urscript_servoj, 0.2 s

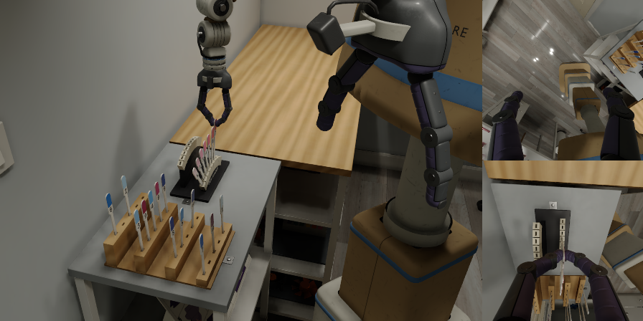R joints 73 96 -121 96 -38 3 -46, 161 -570 161, 6 11 -99, -71 71 3, 0, tips 0 -5 145, 0 8 146. L joints 135 18 -108 96 -84 42 -107, 369 178 536, 0 0 -100, 0 -100 0, 126, tips 0 75 146, 0 -74 147. Torso joints 721. Base. Camera 672 441 770, -43 -72 -54, -87 50 2
servoj([1.2703, 1.6752, -2.1193, 1.6818, -0.6650, 0.0554, -0.8085]) # right
rq_move(255) # right
set_thumb([0.000, -0.005, 0.145]) # right
set_index([0.000, 0.008, 0.146]) # right
servoj([2.3496, 0.3144, -1.8860, 1.6695, -1.4630, 0.7248, -1.8664]) # left
rq_move(0) # left
set_thumb([0.000, 0.075, 0.146]) # left
set_index([0.000, -0.074, 0.147]) # left
set_torso([0.721])
set_base([0.000, 0.000, 0.0000])

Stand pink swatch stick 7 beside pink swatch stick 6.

servoj([1.2590, 1.6578, -2.1355, 1.6692, -0.6360, 0.0585, -0.8019]) # right
set_thumb([0.000, 0.010, 0.137]) # right
set_index([0.000, -0.014, 0.134]) # right
set_base([0.000, 0.000, 0.0003])
